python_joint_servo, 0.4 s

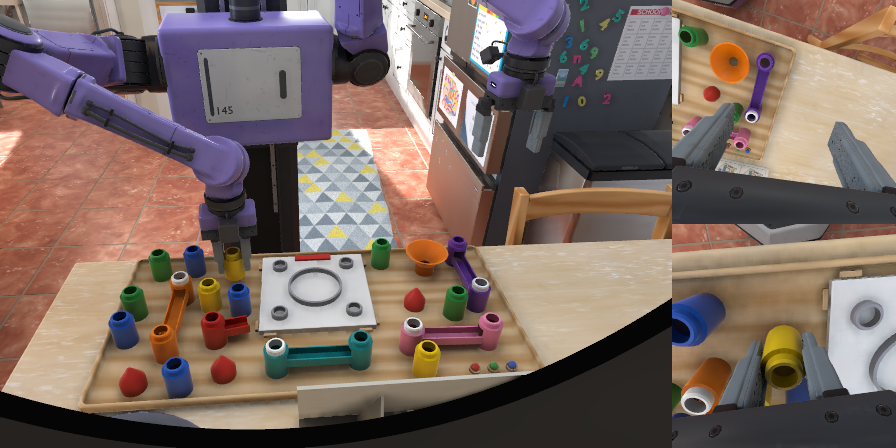R joints 113 27 55 121 78 69 -113, 376 -69 792, 0 0 -100, 0 100 0, 37. L joints 158 -15 -41 110 50 -77 -27, 415 414 1012, 0 0 -100, 0 100 0, 94. Torso joints 663. Base. Camera 1100 -37 1349, -81 18 -55, 20 98 2
right.servo_j([1.977, 0.468, 0.952, 2.109, 1.357, 1.207, -1.977])
right.gripper.move(0.037)
left.servo_j([2.765, -0.268, -0.709, 1.916, 0.868, -1.348, -0.465])
left.gripper.move(0.094)
torso.move(0.663)
base.move(0.000, 0.000, 0.000)

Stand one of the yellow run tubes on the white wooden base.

right.servo_j([1.928, 0.159, 1.119, 1.868, 1.460, 1.302, -1.938])
right.gripper.move(0.000)
left.servo_j([2.766, -0.269, -0.709, 1.917, 0.868, -1.348, -0.465])
